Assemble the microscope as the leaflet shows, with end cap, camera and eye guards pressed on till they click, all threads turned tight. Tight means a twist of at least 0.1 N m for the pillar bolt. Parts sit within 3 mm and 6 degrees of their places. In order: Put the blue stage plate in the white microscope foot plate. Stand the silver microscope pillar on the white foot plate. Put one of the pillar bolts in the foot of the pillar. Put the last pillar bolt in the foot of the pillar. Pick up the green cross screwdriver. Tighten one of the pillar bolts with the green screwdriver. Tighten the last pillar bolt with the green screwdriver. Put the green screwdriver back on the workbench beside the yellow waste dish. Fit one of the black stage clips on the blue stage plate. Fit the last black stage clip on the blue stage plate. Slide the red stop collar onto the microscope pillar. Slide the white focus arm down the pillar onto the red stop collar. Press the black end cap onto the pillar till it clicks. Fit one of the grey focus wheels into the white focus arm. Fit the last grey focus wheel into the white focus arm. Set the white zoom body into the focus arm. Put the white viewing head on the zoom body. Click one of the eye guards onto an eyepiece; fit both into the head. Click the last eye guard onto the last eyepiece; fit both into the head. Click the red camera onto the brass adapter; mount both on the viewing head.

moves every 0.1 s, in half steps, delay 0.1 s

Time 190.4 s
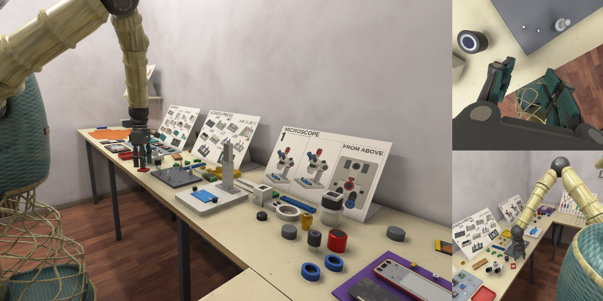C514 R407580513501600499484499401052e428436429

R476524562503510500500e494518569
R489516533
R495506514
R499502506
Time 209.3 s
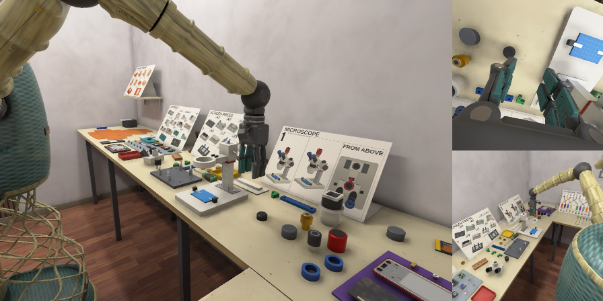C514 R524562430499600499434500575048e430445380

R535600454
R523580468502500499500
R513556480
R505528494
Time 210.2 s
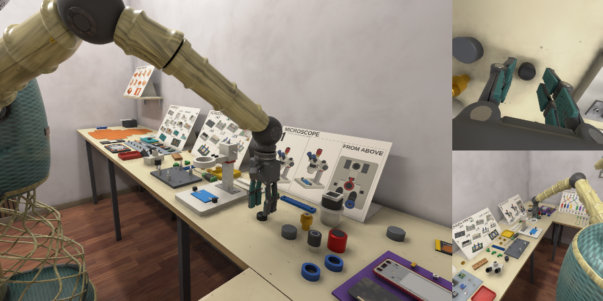C514 R531584420500600500434500575048e438462379

R501532502
R500536500
R500526500
R498512501
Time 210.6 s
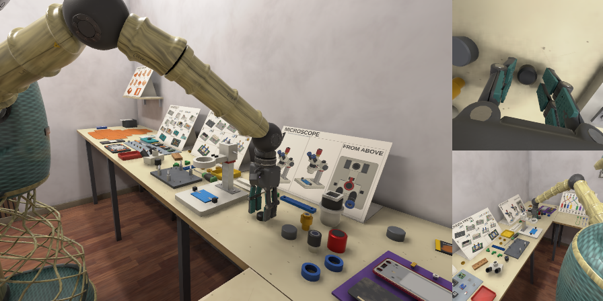C514 R532589420500600500434500575048e440465380

hold
R498500501
hold
hold
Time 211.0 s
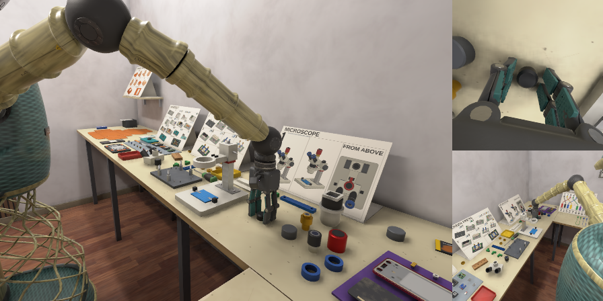C514 R532591420500600500434500575048e440466380

hold
R498498501499502498472
hold
R498498501500500500500
hold
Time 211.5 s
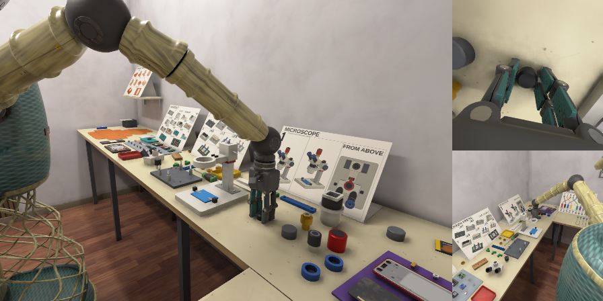C514 R532591420500600499435501576031e440465380

hold
hold
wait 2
R498478501
R498456504
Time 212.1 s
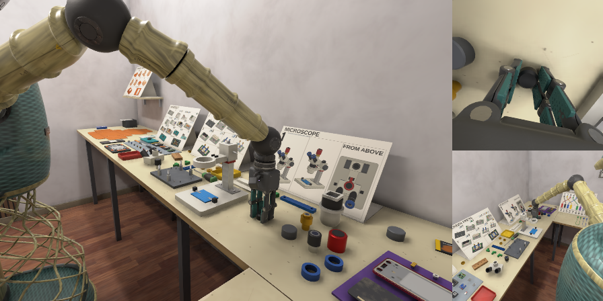C514 R531591420500600500434500575031e440466380

R491432519e484464495
R486416535e480454500
R480404547e477444509
R475398553e475440513
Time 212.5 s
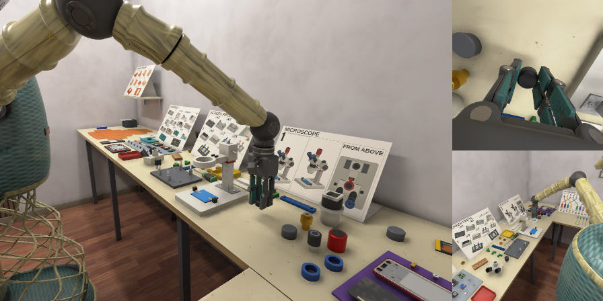C514 R530578424501600500434501576031e437458379

R474398556e474442515
R474398556
R473398557
R468400561
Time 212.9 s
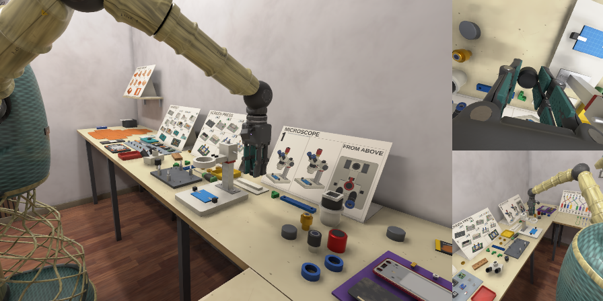C514 R525557435501600500434501576031e431445383

R458410564
R448424571500498500500e470454517
R440440577
R436456578
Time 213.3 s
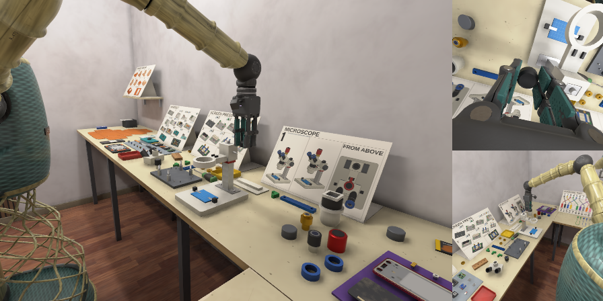C514 R517538449501600499434501575031e424433387

R444474569501500502500
R456488555
R477510529
R493522510
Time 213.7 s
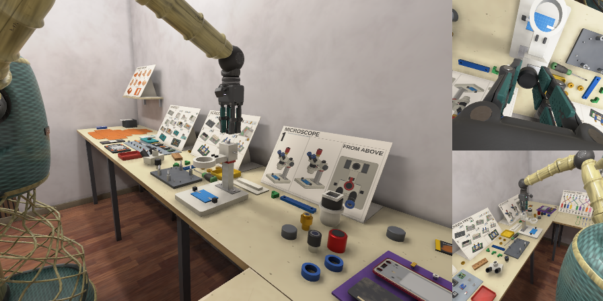C514 R505531463501600499434501575031e419426394

R498520501
hold
R500500500
hold
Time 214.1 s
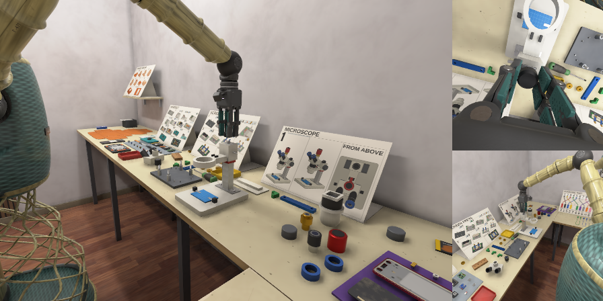C514 R504535465500600500434500575031e420426395

hold
hold
R498500501
hold
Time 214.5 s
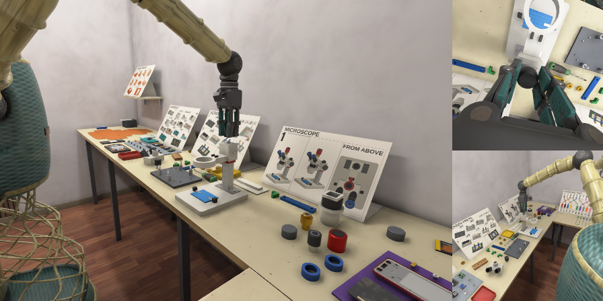C514 R504535465500600500434500575031e420426395

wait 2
R500500500
hold
R498500501
hold
R498504501
R501512502499500498500
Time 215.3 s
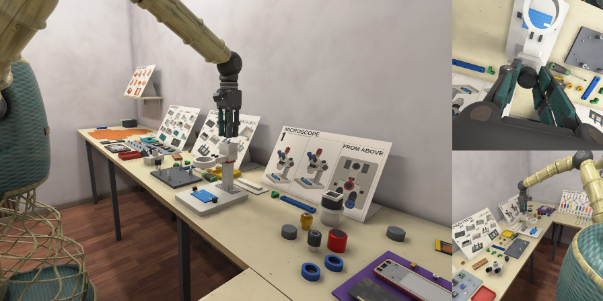C514 R504535465500600500434500575031e420426395

R501518502e508508504
R501520502e508510501
R500520500e508508501
R498518501e507508502
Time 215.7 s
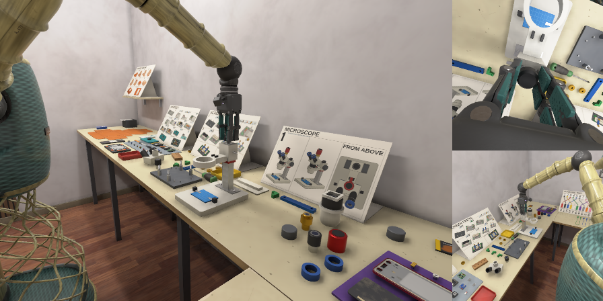C514 R505539465501600499434501575031e421428395

R498518501
R498520501
R498520501
hold
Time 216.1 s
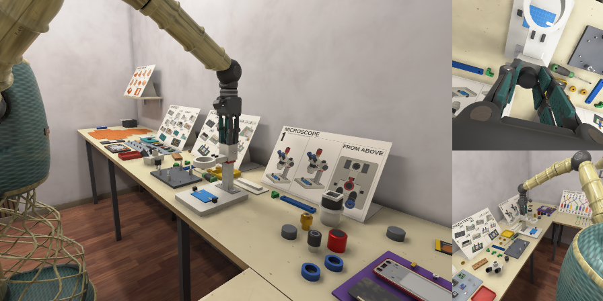C514 R505541465501600499434502575031e422429396

hold
R498514501
R498508501
R498500501
R498496501
R498494501
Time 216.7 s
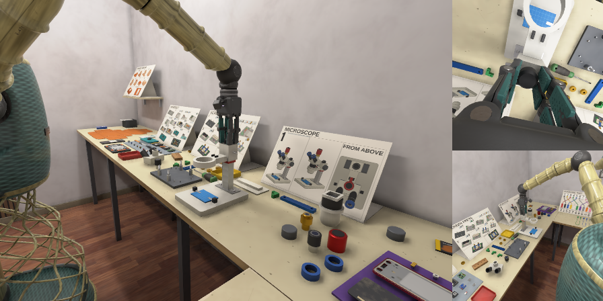C514 R505541465501600499434501575031e422429396

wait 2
R498496501500500500513
R498498501
R498500501
hold
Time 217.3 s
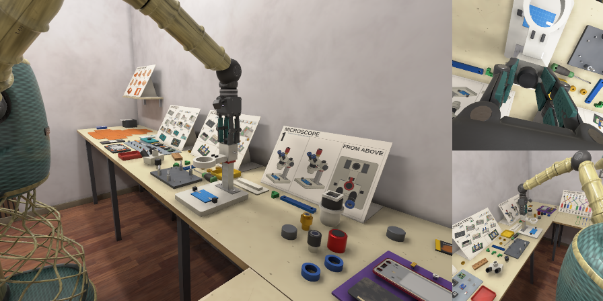C514 R504541465501600499434501575044e422428396

hold
hold
hold
hold
R498478501
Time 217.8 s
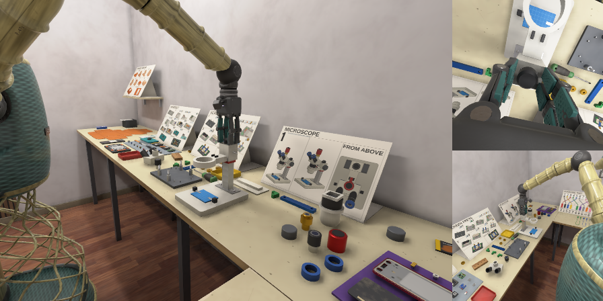C514 R504541465501600499434501575044e422428396

R498454501498500501512
R498424501e480478490
R498404501500500500500e475474486
R499398498e472472489
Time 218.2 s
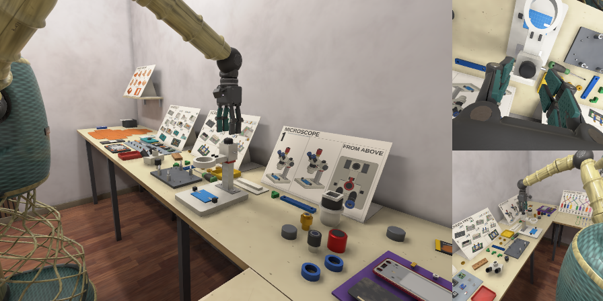C514 R504529465501600499434501575056e419425395

R500400500e472474493
R498424501e480480497
R501450502e488486501
R500476500e496494501
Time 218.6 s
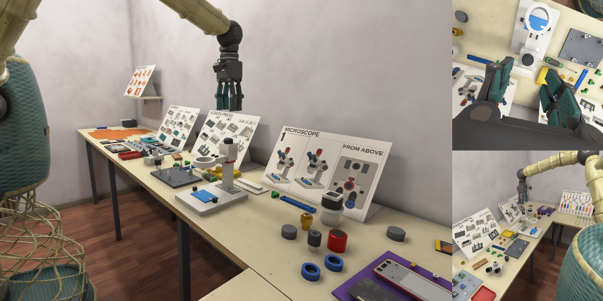C514 R504511465501600499434501575056e414420393

R500490500
hold
hold
hold
hold
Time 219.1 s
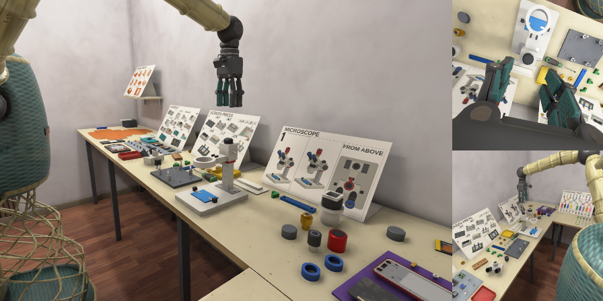C514 R504508465501600499434501575056e413419393

B500500504
B500500511
R500500503 B500500519
B500500526
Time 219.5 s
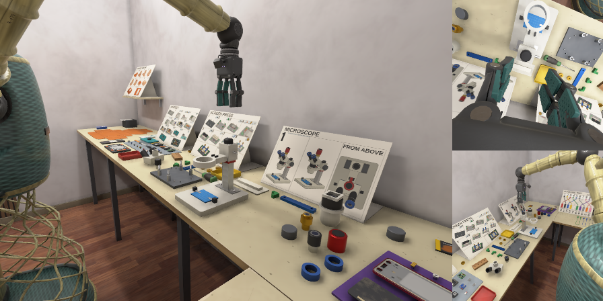C514 R504509469501600499432501574056e414419395

R499500506 B500500534
B500500541
B500500547
B500500553
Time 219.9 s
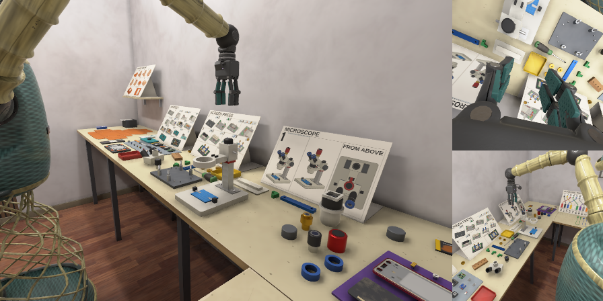C514 R502509494501600499425501566056e419419408

R498498501 B500500560
R498498504 B500500566
B500500570
B500500574
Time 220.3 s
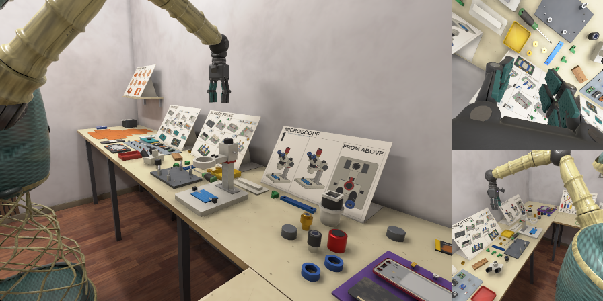C514 R491509533501600499414501551056e426419433

B500500577
B500500580
B500500582
B500500585
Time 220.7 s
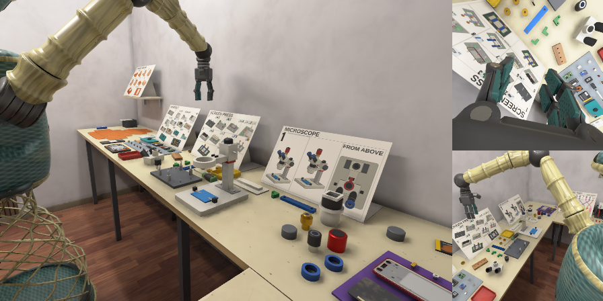C514 R468509580501600500404501530056e428419466

B500500584
R497498500 B500500584
B500500583
B500500582
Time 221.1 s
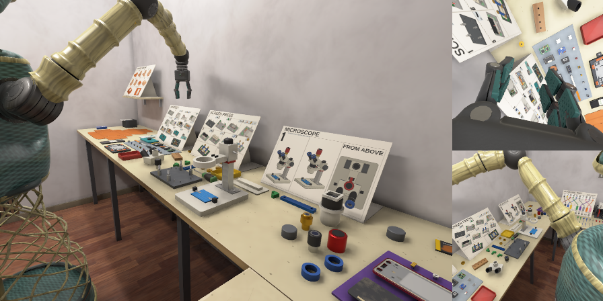C514 R431509622501600500400501505056e421419502

B500500579
B499500576
B499500572
B500500568
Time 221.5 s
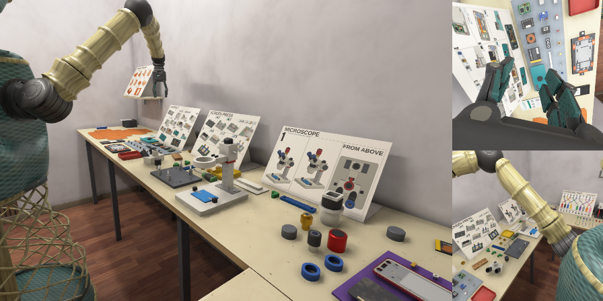C514 R388509652501600500402501481056e406419533

B500500564
R500500500 B500500559
B500500552
B500500546
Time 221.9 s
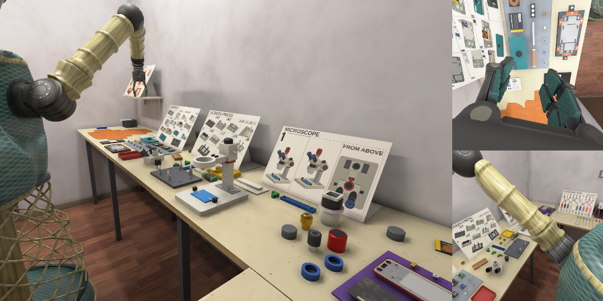C514 R350509668501600500407501463056e389419556

R502500499 B500500539
R502500499 B500500531
R503500498 B500500524
R503498498 B500500517
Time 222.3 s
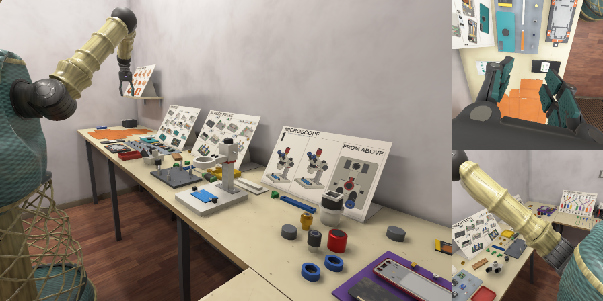C514 R327509674501600500412501453056e377419567

R503498498 B500500509
B498500503
B492500500
B483500499
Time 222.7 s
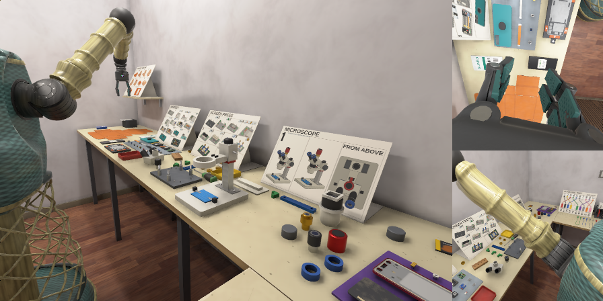C514 R323509674501600501413501451056e374419570

R499496496 B473500500
B464500500
B456500500
B450500500
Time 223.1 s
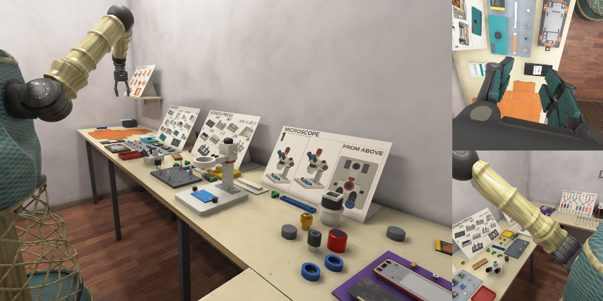C514 R326509661501600500413501451056e376419559

B444500501
B438500501
B433500500
B431500500
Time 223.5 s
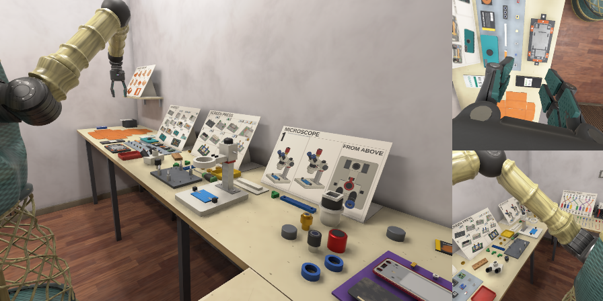C514 R331509637501600500413501451056e381419536

B429500500
B429500500
B431500500
B435500500
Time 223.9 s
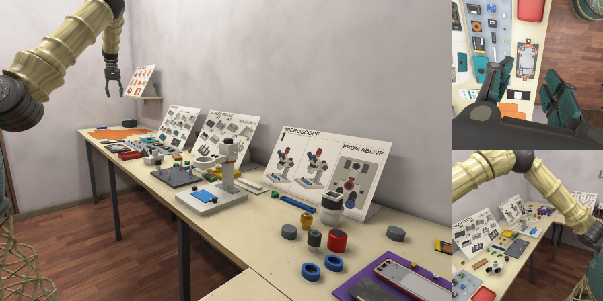C514 R337508607501600501413501451056e387419506

B438500500
B443500500
B449500500
B457500500
